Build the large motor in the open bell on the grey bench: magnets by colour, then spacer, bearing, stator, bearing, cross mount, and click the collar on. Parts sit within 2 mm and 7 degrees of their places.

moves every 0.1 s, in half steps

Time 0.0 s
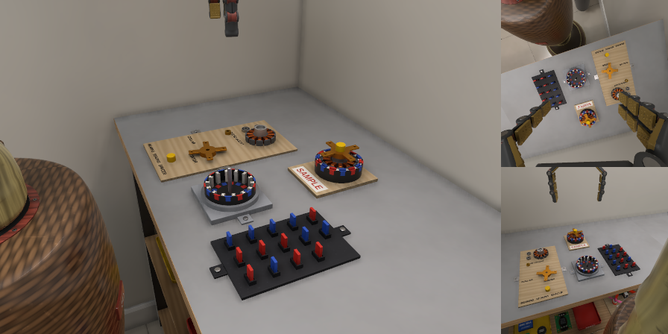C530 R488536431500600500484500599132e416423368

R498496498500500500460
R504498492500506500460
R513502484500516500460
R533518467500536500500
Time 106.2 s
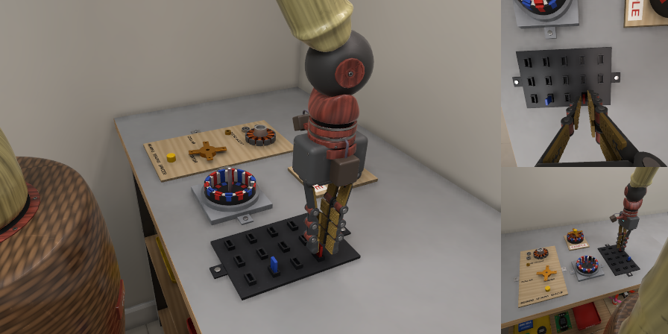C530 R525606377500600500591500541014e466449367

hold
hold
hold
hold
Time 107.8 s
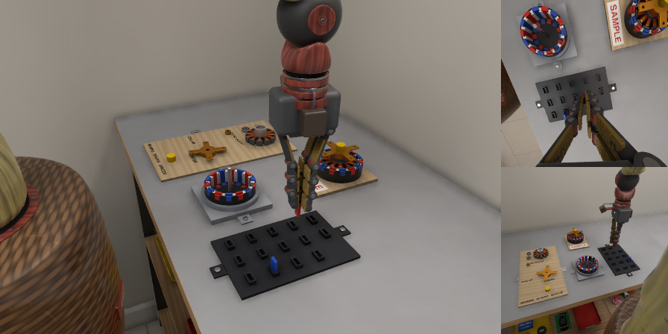C530 R515593391500600499598500519004e454441372

R422498617502556504500
R424500613502554504500
R433500596502546502500
R447500574504536502500
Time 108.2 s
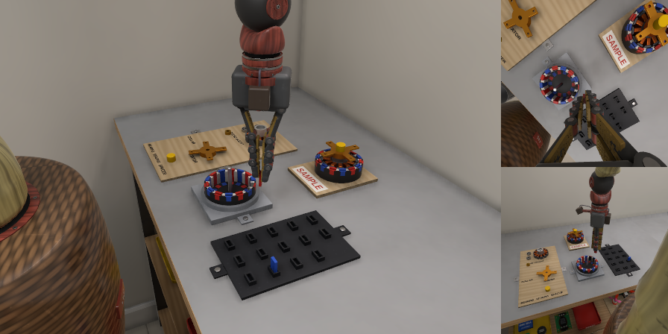C530 R501593413500600499599500484004e447440381

R467508541504522502500
R487516515
R498514500
hold
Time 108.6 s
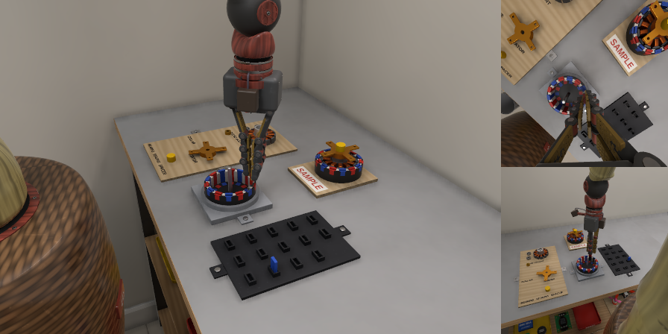C530 R499596417498600501597502477004e447441384

hold
hold
hold
hold
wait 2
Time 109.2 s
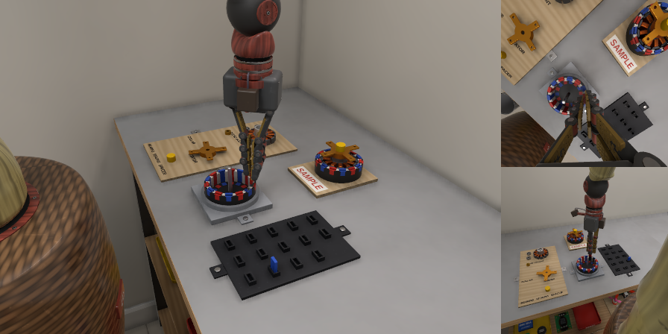C530 R498596417499600501597502477004e447441384

hold
R498498496498502496500
R498502496498500492500
R498506498
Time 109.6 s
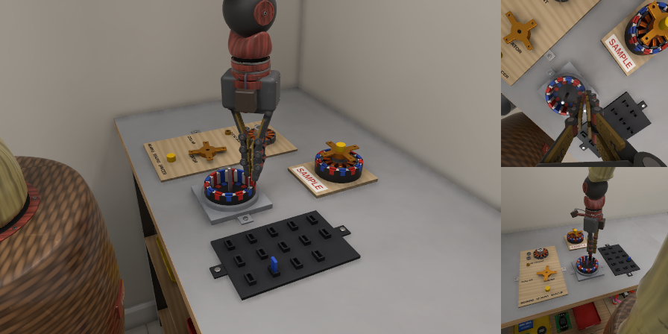C530 R499597417502600500597498477004e446441384

R496510498
R498508498
hold
hold
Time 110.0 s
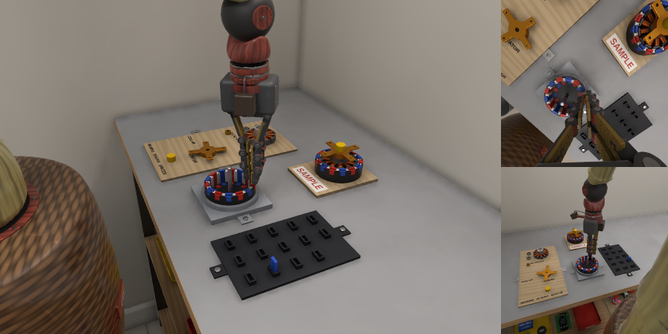C530 R498598417502600500597498477004e447442385

R498506498
R498512498
R498514498
R498512498500500500510
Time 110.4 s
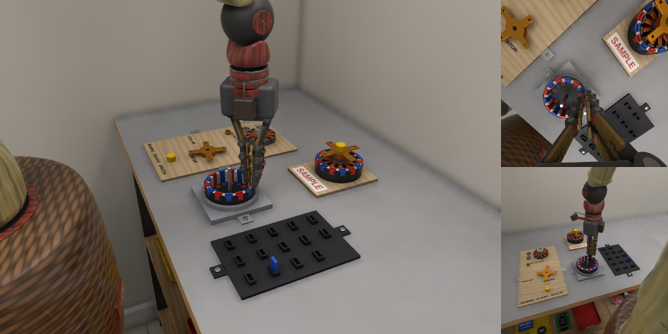C530 R498600417502600500597498477004e448443386

R498508498500500500508
hold
R500502498
hold
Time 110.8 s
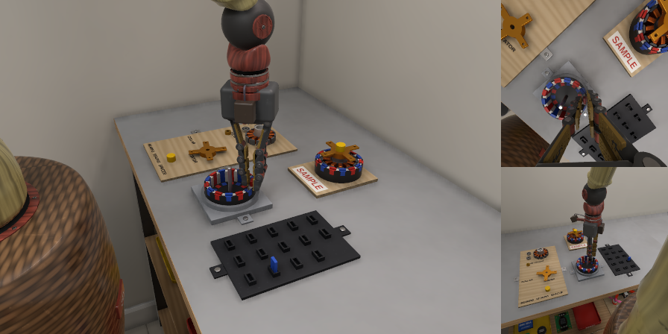C530 R498601417502600499597498477011e449444387

hold
R498494498
R498484498
R502478496
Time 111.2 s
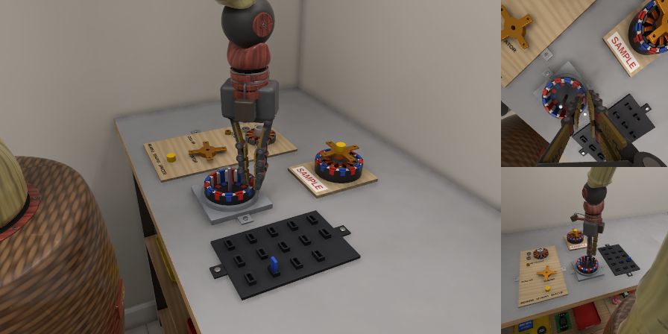C530 R499600417502600500597498477014e448443386

R508480496502500502500
R512490494
R512502496
R506512496500502502500
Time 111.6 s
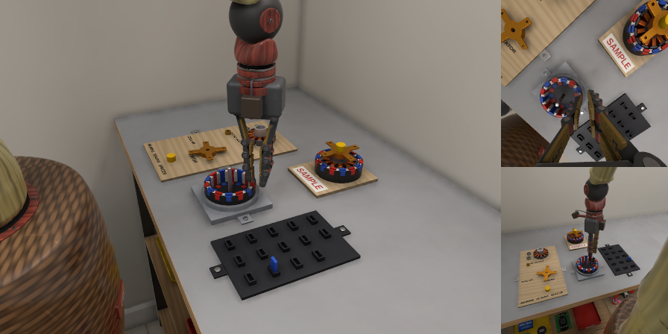C530 R501599417501600500597499477014e449443385

R500518496
R496522496500500500500
R496518496
hold
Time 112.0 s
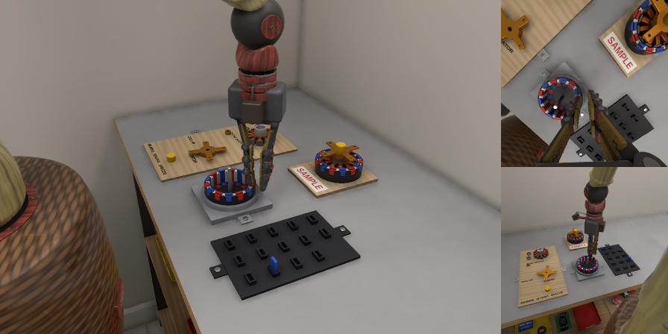C530 R501601417500600501597500477014e451444386

hold
hold
R500494494
R501478484500496498500
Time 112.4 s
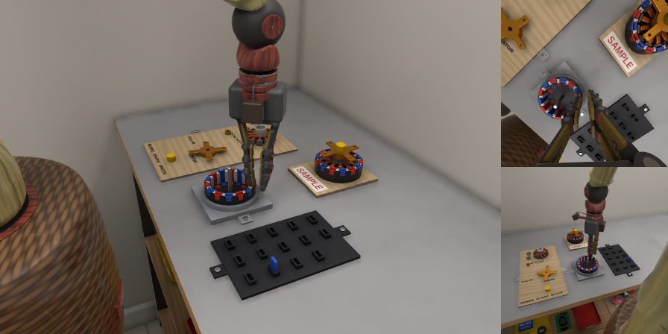C530 R501601416500600500597501477014e451444386

R504476452500482498500
R505482414500466498500
R508492382500456500500
R513496367500450500500
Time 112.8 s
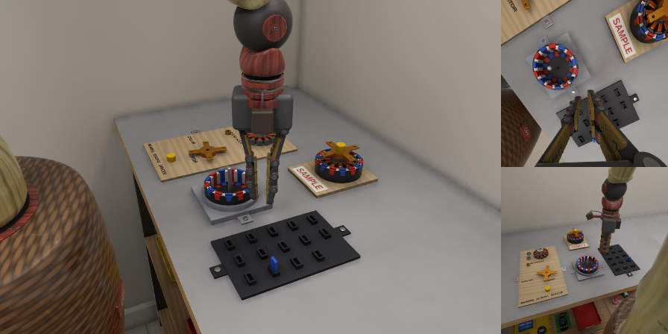C530 R503598398500600501600500502014e449441377

R517498361498446500500
R517498365498446498500
R512500383498454498500
R507504410498464500500
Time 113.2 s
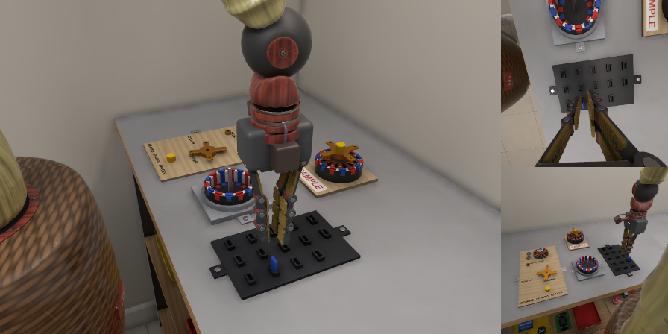C530 R506599373500600502593499536014e450440365

R504514448496478500500
R503524480
R500520498
hold
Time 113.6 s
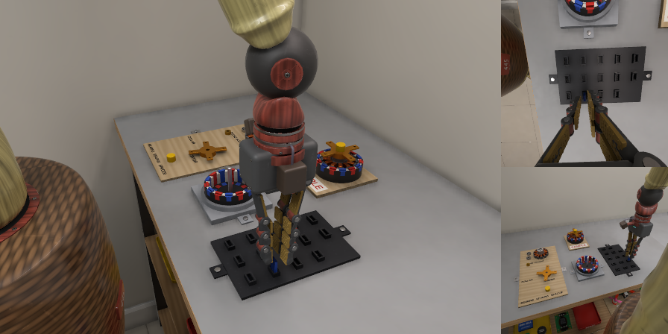C530 R507603368500600500591500542014e454443363

hold
hold
R498508498
R500518498
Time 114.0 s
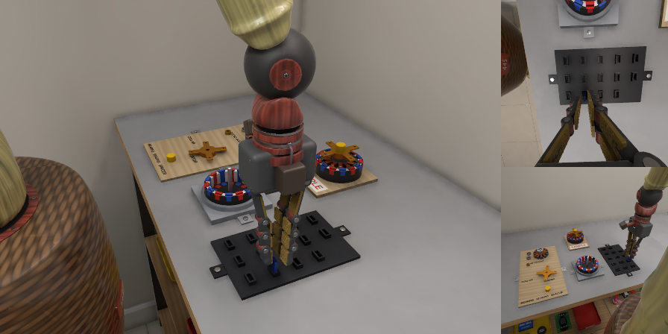C530 R507604368500600500591500542014e454443363

R500516498
R500506498500500500486
hold
hold
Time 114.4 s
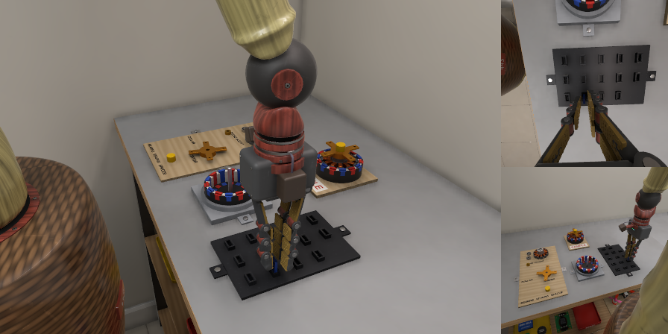C530 R507606368500600500591500542013e456444363

hold
hold
hold
hold
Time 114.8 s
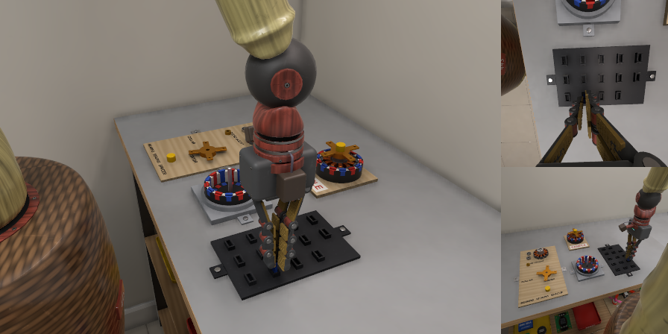C530 R507606368500600500591500542004e456444363

hold
R498496500
R498480500
R496460506502506498500
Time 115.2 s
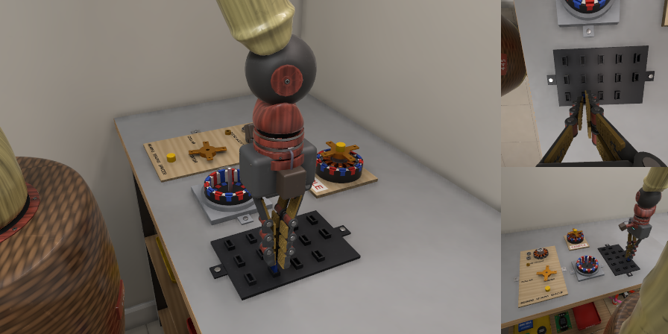C530 R507604369500600500591500541004e455444363

R489440534502526500500
R480434567500550500500
R474454601500572502500
R470480623502588502500
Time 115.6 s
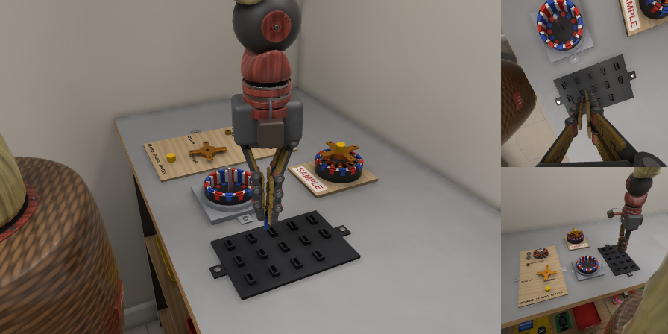C530 R504593381501600500599499511004e445438367

R467498633502594504500
R469500629504594504500
R472498609504580502500
R477500581504562502500
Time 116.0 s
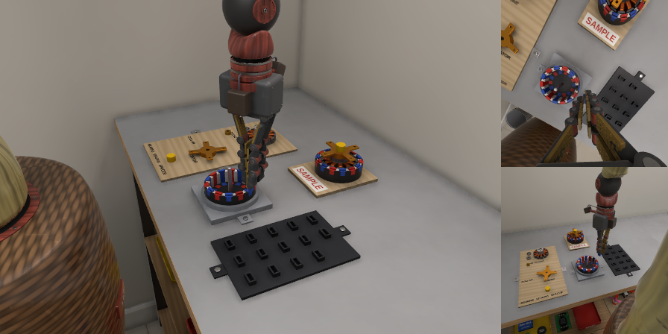C530 R497593409499600500584501446004e444438378

R486506545504536500500
R493516516502516500500
R498514500
hold
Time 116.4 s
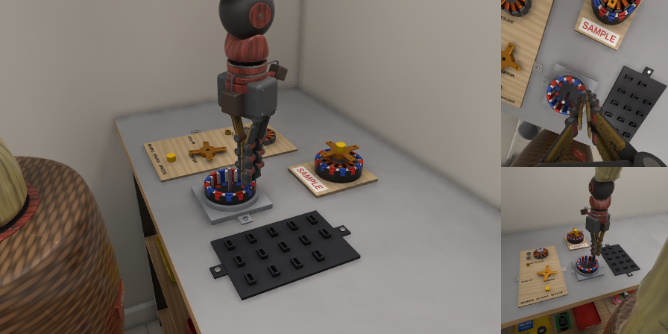C530 R496596413499600501578501437004e445440382

hold
hold
hold
hold
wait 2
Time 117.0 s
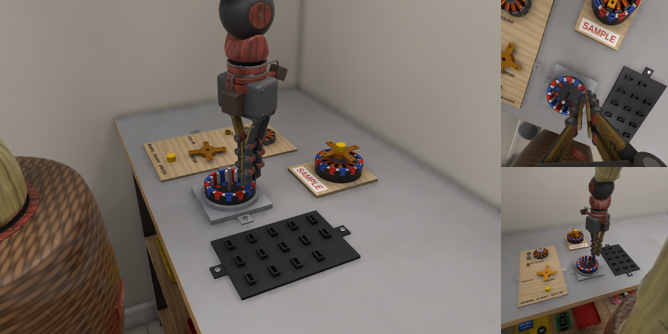C530 R496596413499600501578501437004e445440382

hold
R498498498
R498500498
R498506498
R498510498
hold
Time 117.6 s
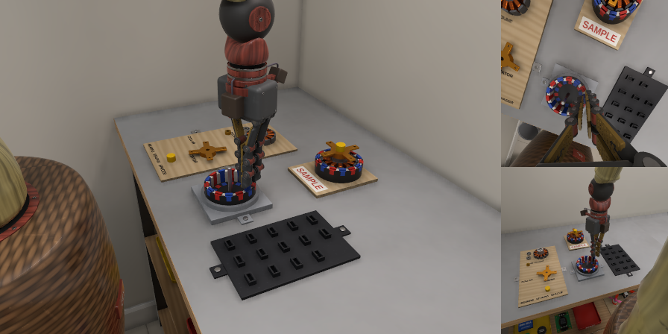C530 R496598413499600501578501437004e446441382

hold
hold
R498506498
R498514498
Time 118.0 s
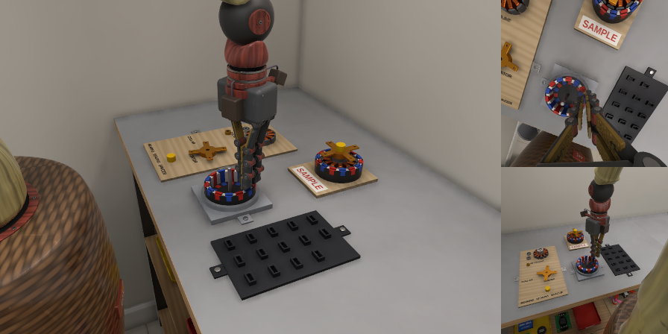C530 R496598413499600501578501437004e447441383

R498516498
R498514498500500500510
R498508498500500500508
hold
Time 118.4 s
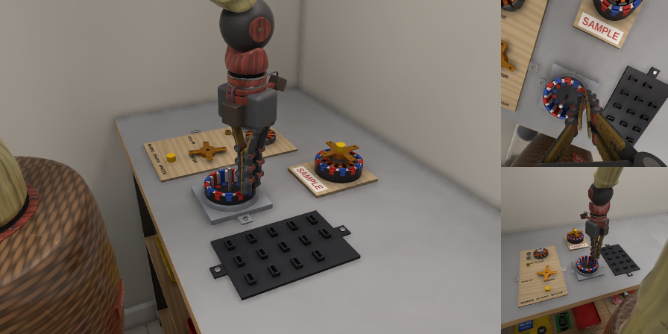C530 R496601413499600501578501437004e448443384

hold
hold
hold
hold
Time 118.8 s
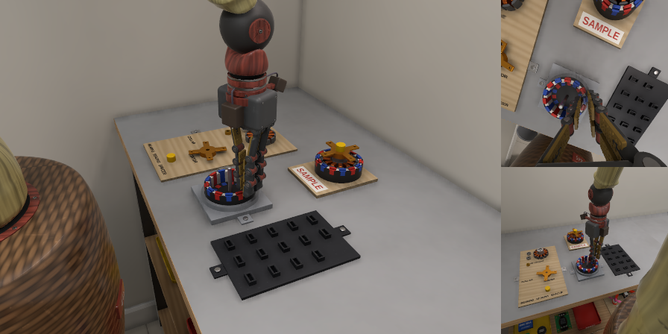C530 R496601413499600501578501437014e449443384

R500486498
R502478496
R508478492500500498500
R510490488
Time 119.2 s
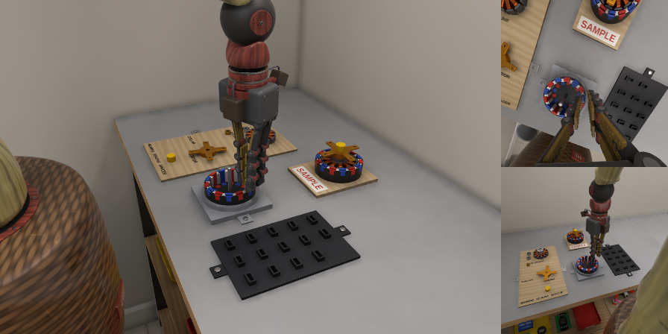C530 R497599412500600501578501437014e447441383

R508502490
R504512494
R500518496
R498522496
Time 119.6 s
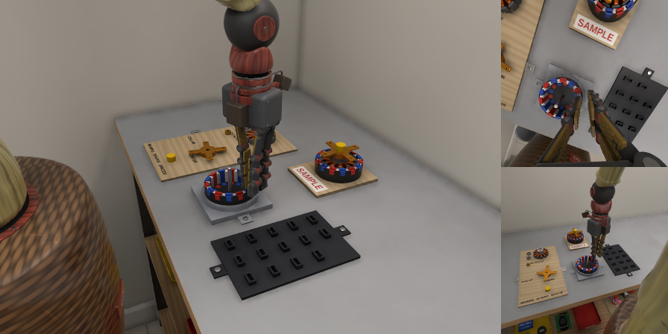C530 R498601411500600501578501437014e449442383

hold
R498510496
R498510496498500498500
hold
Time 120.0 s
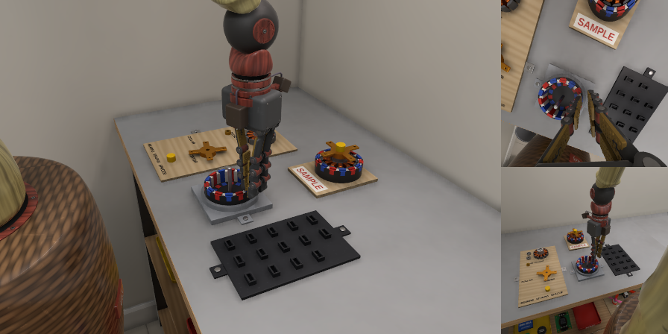C530 R498601411500600501578500437014e450443383

hold
R500490496
R498470502500498500500
R495446528500492498500
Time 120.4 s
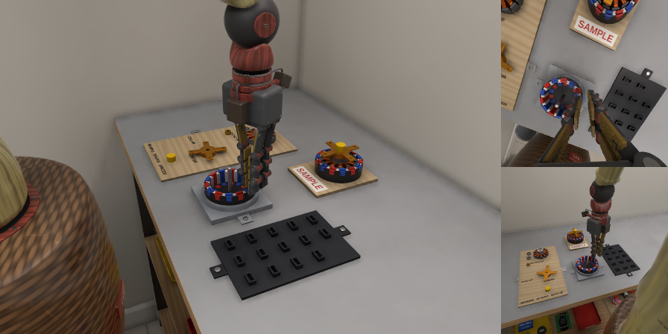C530 R498598412500600501578501438014e448442383

R484434557500484498510
R477452591500476500500
R476478613500470500500
R477498625500468502500
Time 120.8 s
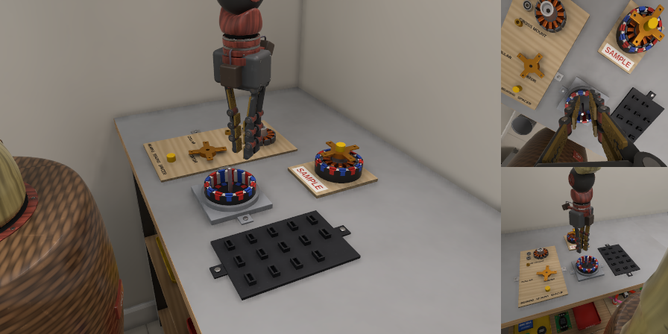C530 R494590431501600500588499453023e442439388

R477498627500468502500
R475498625502468502500
R472496623502468500500
R472496623504468500500
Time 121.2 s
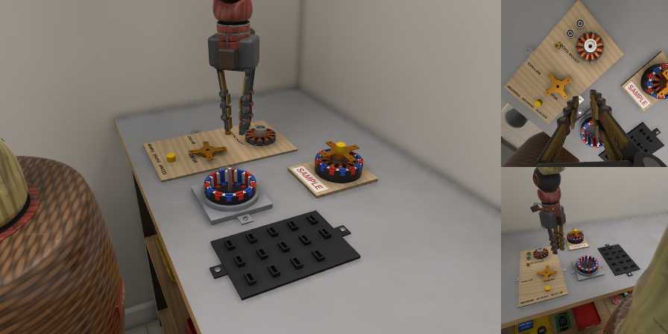C530 R489590458501600499596499473024e442444401

R475500625504466500500
R475516625502468502500
R476534621502470502500
R480558599502474500500
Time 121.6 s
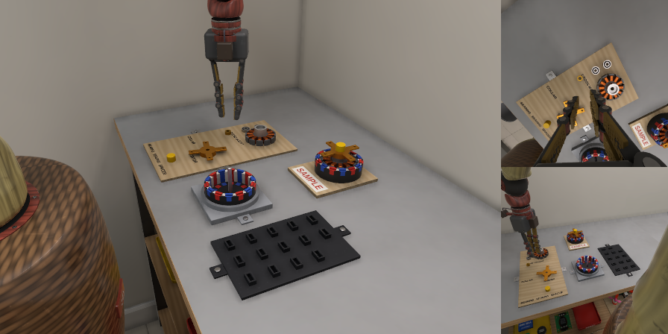C530 R484595483500600499600500495024e442452416

R485568571504480500500
R489560534
R496540510
R500518498502500500500
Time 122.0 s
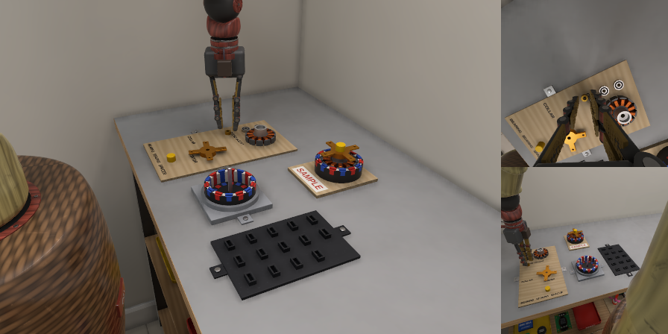C530 R483606490500600500600500502024e444461426

R500504496
hold
hold
hold
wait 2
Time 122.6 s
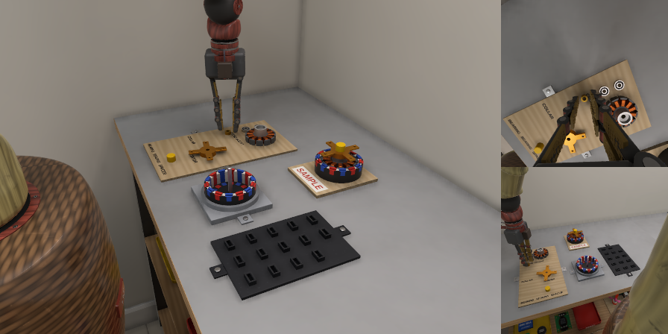C530 R483607490500600500600500502024e444462426

R498506498
R496514496
R496516496
R498508498502500500476
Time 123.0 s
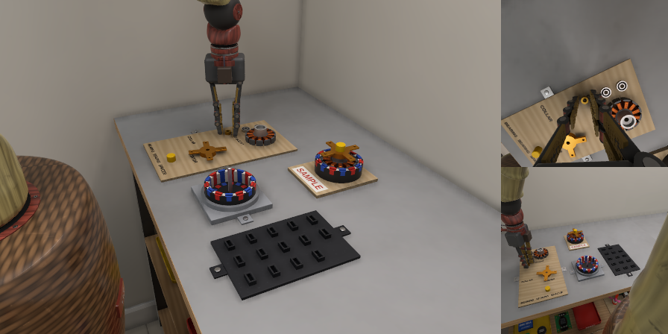C530 R483610490500600500600500502024e445464427

hold
hold
hold
hold
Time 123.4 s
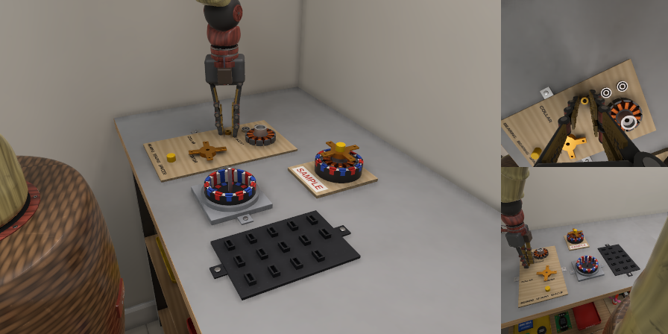C530 R483610490500600501600500502018e445464427

hold
hold
hold
hold
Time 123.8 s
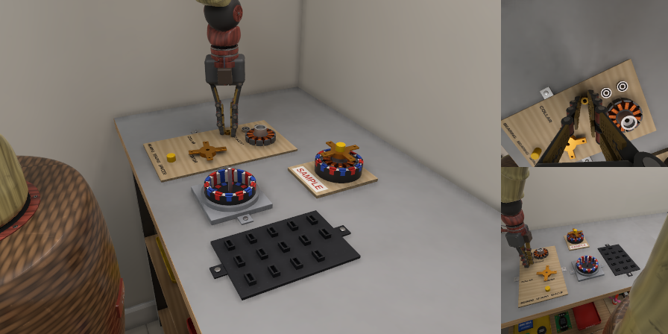C530 R483610490500600501600500502014e445464427

hold
R498492498
R498480494
R499462486
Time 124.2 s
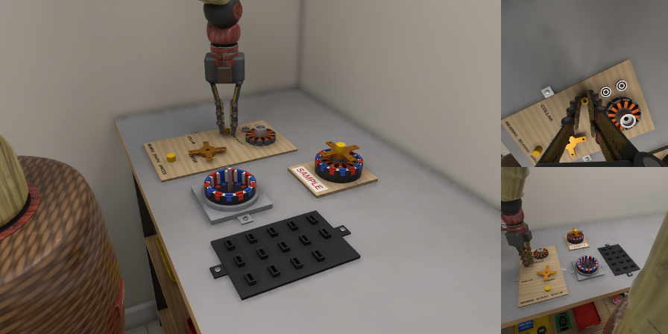C530 R482609490500600501600500502013e445463426

R502436454
R503418420
R506414390
R507428374
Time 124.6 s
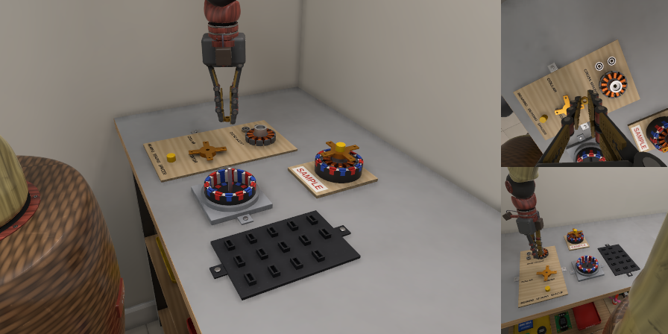C530 R484593473500600502600500502013e441450413

R507456368496500500500
R507482368
R507498370
R509498370
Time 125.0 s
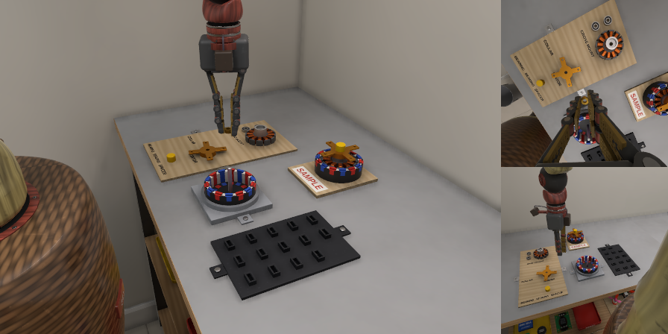C530 R486590447500600501600500502013e439441397

R507498368
R505498370
R504498392
R503500422
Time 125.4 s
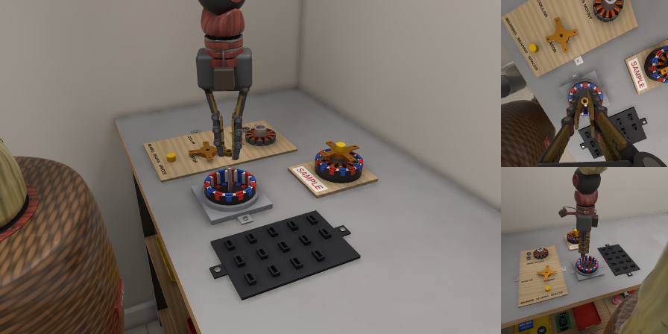C530 R487589425500600501600500502013e437437384

R502508458
R499516482
hold
R498502498
